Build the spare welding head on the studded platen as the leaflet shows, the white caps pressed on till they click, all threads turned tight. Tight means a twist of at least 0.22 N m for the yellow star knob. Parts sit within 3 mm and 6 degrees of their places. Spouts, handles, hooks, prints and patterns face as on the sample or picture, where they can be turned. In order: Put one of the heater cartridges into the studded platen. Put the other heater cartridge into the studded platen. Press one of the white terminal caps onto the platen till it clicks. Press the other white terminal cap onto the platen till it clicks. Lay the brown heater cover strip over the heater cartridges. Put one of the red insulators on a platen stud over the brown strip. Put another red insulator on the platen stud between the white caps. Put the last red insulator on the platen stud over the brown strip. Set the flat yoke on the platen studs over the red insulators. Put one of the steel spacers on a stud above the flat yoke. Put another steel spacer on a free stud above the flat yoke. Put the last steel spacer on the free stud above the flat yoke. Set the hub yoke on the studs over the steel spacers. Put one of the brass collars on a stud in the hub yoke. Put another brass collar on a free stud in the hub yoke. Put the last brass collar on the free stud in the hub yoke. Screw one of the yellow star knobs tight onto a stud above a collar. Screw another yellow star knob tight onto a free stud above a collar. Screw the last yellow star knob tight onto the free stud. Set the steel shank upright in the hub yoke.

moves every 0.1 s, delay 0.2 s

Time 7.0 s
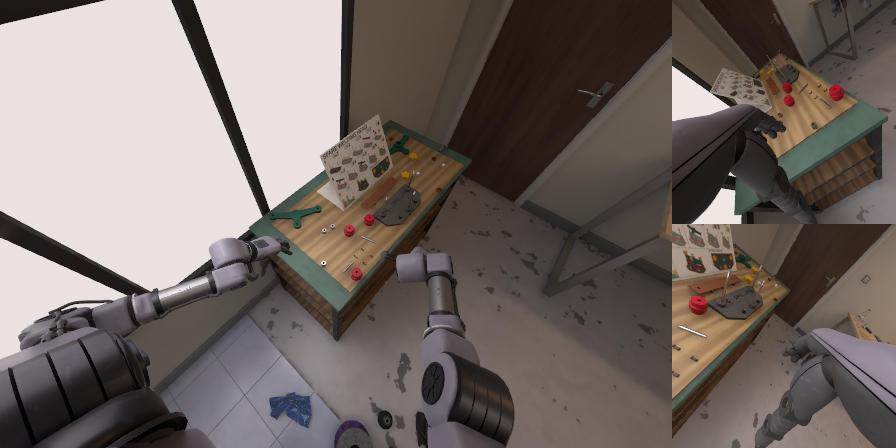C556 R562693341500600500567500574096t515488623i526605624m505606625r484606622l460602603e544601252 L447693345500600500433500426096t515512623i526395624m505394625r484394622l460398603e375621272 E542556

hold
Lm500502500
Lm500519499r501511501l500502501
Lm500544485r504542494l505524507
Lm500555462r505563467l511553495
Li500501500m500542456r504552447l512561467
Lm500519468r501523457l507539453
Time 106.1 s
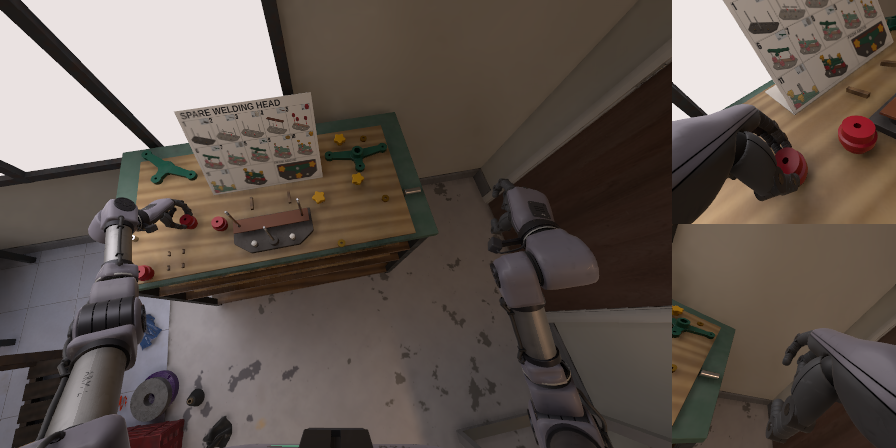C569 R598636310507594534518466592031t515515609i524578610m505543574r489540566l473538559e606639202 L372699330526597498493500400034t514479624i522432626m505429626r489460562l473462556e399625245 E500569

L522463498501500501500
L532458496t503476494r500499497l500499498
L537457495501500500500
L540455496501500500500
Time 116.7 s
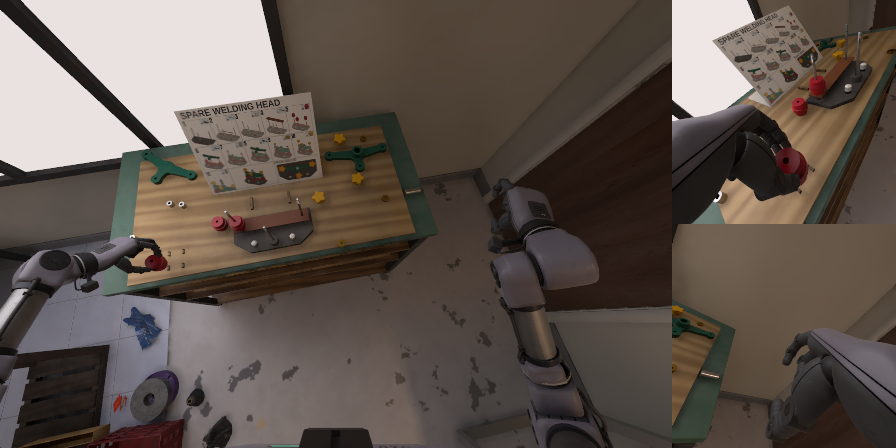C569 R598636310507594534518466592031t515515609i524578610m505543574r489540566l473538559e606639202 L370681291523597492468500405034t515479624i522432625m505429626r488459558l473462553e368602201 E500569

L554475514
L554476515502500500500
L554478514i499511497r500499499l500499499
L555478515
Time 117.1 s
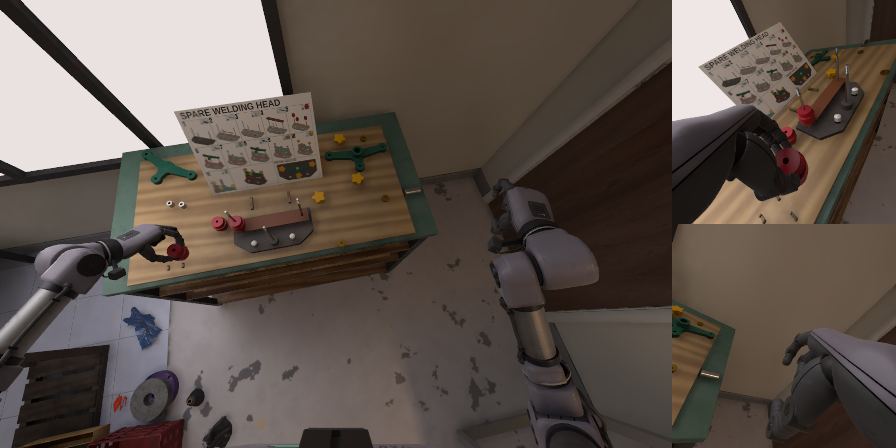C569 R598636310507594534518466592031t515515609i524578610m505543574r489540566l473538559e606639202 L392671297522597493467501405034t515479624i522432625m505429626r488458556l473461551e368602199 E500569

L554479515501500500500
L554479515
L554481515
L555482515501500500500
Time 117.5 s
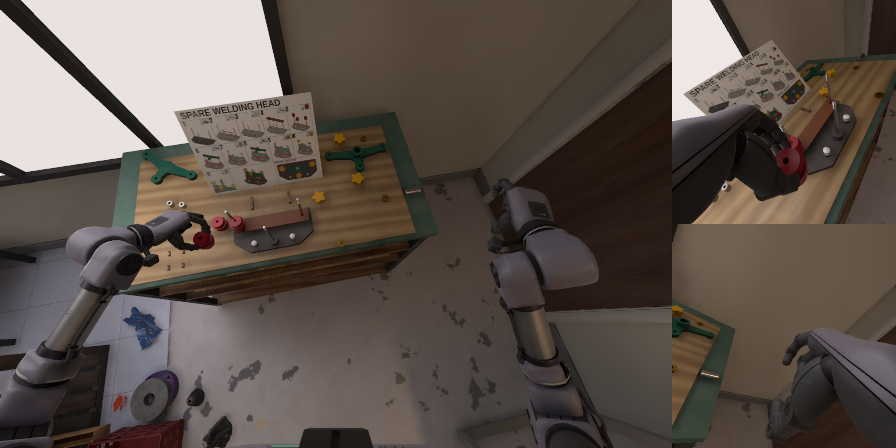C569 R598636310507594534519466592031t515515609i524578610m505543574r489540566l473538559e606639202 L415662303522597495468502405034t515479624i522432625m505429626r488457555l472460551e382624203 E500569

L556485515501500501500
L558488515
L553496514
L543505511
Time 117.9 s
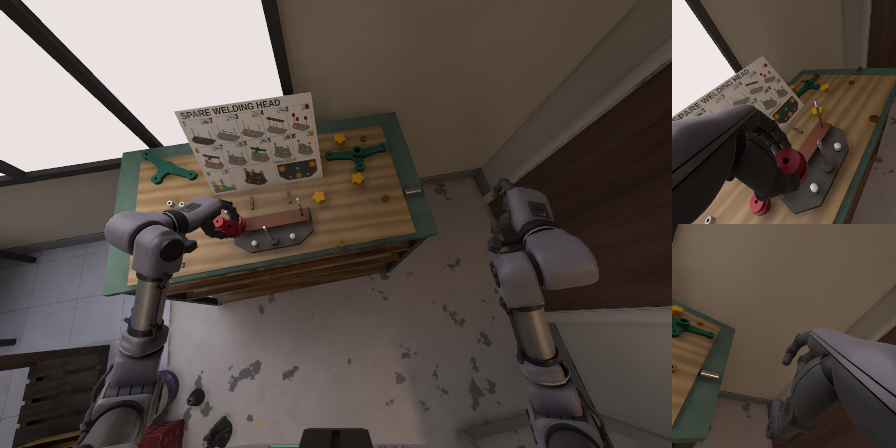C569 R598636310508594534519466592031t515515609i524578610m505543574r489540566l473538559e606639202 L437656309521598496468503405034t515479624i522432625m505429626r488457555l472460551e416646216 E500569

L527511506
L514513503
L503510501
hold
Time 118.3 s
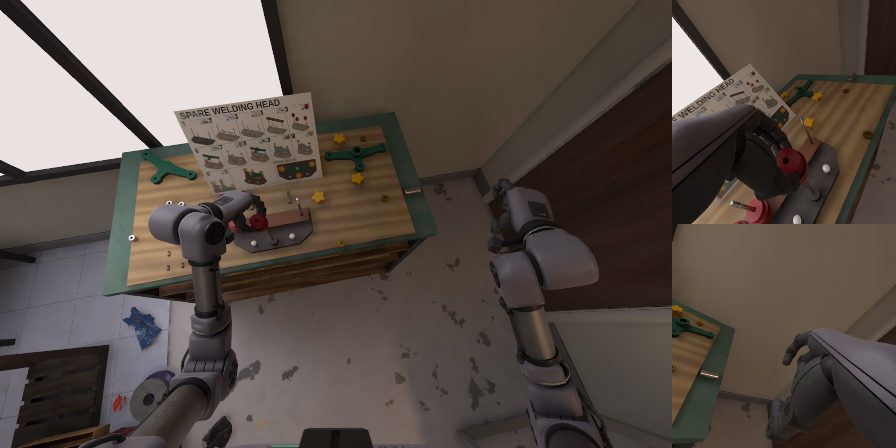C569 R598636310507594534518466592031t515515609i524578610m505543574r489540566l473538559e606639202 L450659312521598495468503405034t515479624i522432625m505429626r488457555l472460551e439651221 E500569

hold
hold
L500501501
L500502502
L500503501
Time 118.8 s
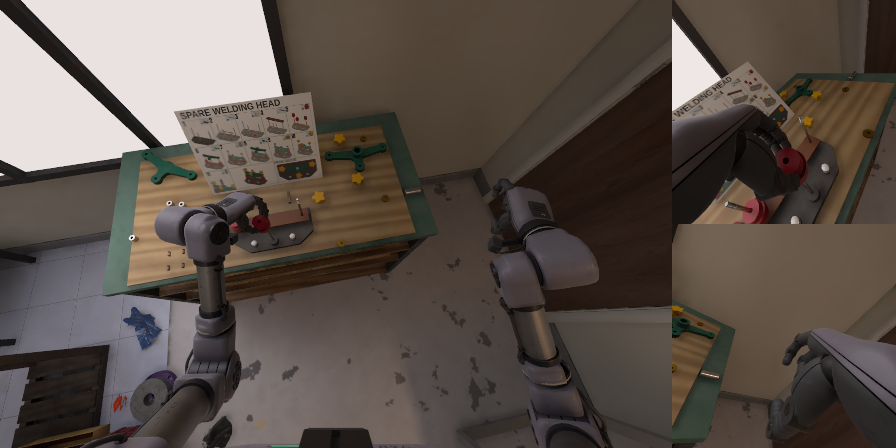C569 R598636310507594534518466592031t515515609i524578610m505543574r489540566l473538559e606639202 L450661312521598496468503405034t515479624i522432625m505429626r488457555l472460551e439651221 E500569

L500505500
L500505500
L500503500
hold
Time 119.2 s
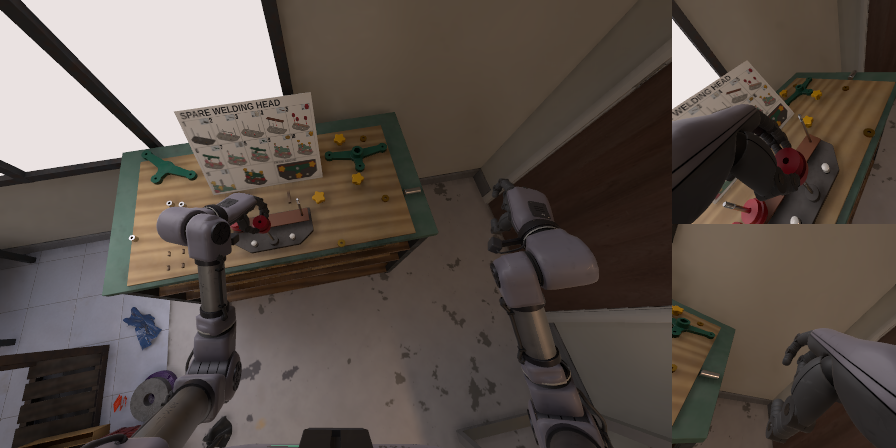C569 R598636310507594534518466592031t515515609i524578610m505543574r489540566l473538559e606639202 L450662313521598495468503405034t515479624i522432625m505429626r488457555l472460551e439651220 E500569

hold
L500500500
hold
L500501500
L500504500
L500508500
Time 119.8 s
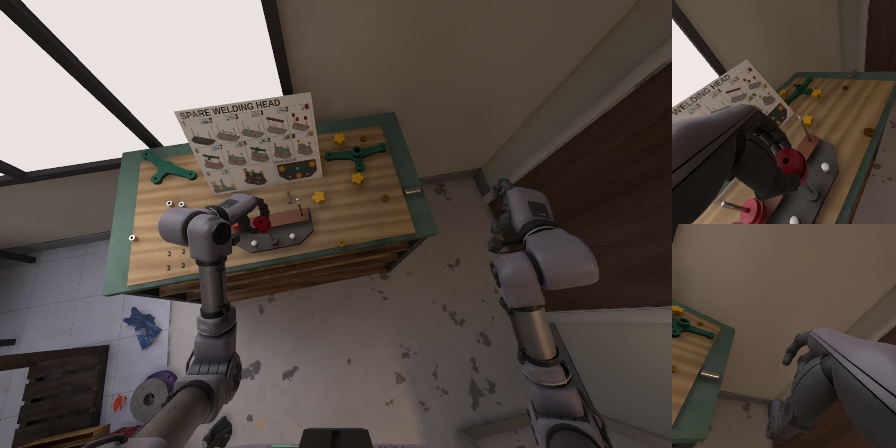C569 R598636310507594534518466592031t515515609i524578610m505543574r489540566l473538559e606639202 L450663313521598496468503405034t515479624i522432625m505429626r488457555l472460551e439651220 E500569

L500509500
L500508500
L500507500
L500506500
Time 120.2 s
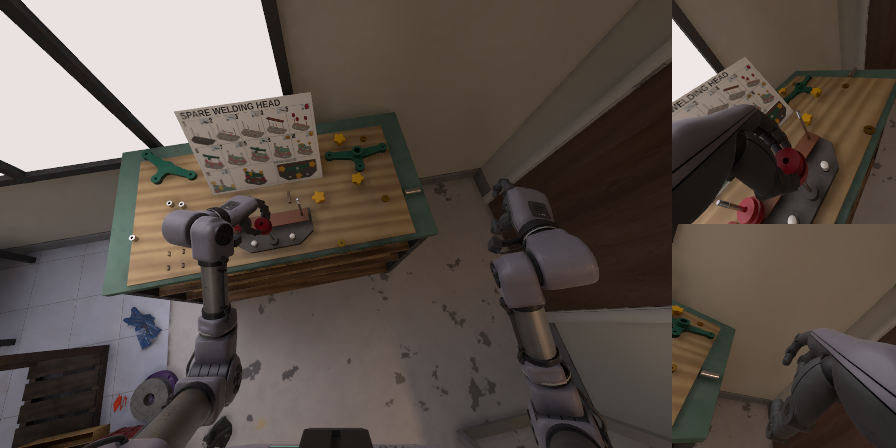C569 R598636310507594534518466592031t515515609i524578610m505543574r489540566l473538559e606639202 L450666313521598495468503405034t515479624i522432625m505429626r488457555l472460551e440651219 E500569

L500505500
L499503500m500514494
hold
hold
